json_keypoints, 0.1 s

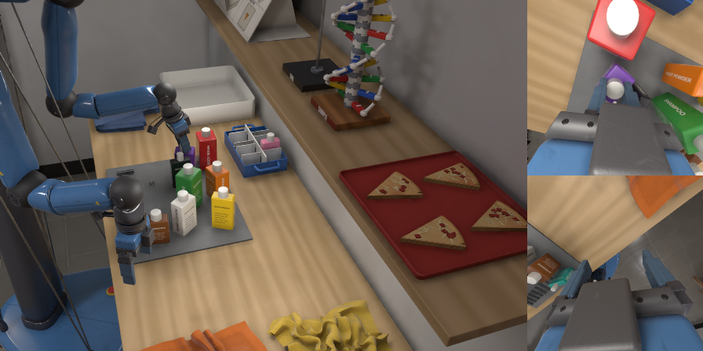R 439 -299 195, 0 0 -100, 0 -100 0, 94. L 354 332 126, 19 17 -97, 67 -74 0, 31. Base. Camera 869 -1129 1133, -12 80 -59, 98 18 4
{"right": {"points": [438.7, -298.6, 314.9, 438.7, -241.6, 194.9, 438.7, -355.6, 195.0]}, "left": {"points": [331.8, 311.7, 242.0, 371.1, 313.4, 125.8, 337.3, 351.1, 126.0]}, "base": [0.0, 0.0, 0.000]}

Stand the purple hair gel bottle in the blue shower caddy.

{"right": {"points": [438.7, -298.5, 315.0, 438.7, -241.5, 195.0, 438.7, -355.5, 195.0]}, "left": {"points": [331.2, 312.4, 254.7, 360.5, 325.3, 138.6, 347.0, 340.3, 138.6]}, "base": [0.0, 0.1, 0.000]}
